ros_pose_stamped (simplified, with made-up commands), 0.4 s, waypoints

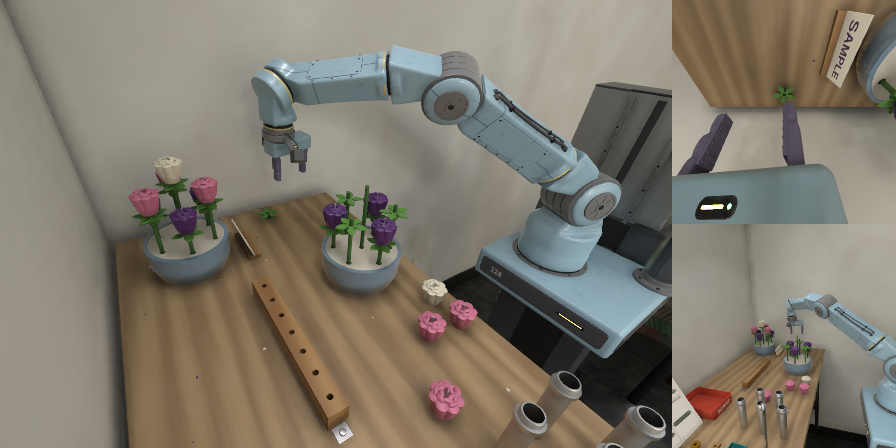R 611 -393 168, 1 -7 -100, 97 23 -1, 63. Base. Camera 870 260 482, -45 -71 -54, -85 52 3
pose: {position: {x: 0.6111, y: -0.3927, z: 0.1676}, orientation: {x: 0.620, y: 0.784, z: -0.026, w: 0.028}}
gripper: {position: 0.0629}
base: {forward: 0.0000, left: 0.0000, turn_left: 0.000}

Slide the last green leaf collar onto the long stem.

pose: {position: {x: 0.6340, y: -0.4478, z: 0.1054}, orientation: {x: 0.424, y: 0.898, z: -0.054, w: 0.106}}
base: {forward: 0.0000, left: 0.0002, turn_left: 0.000}
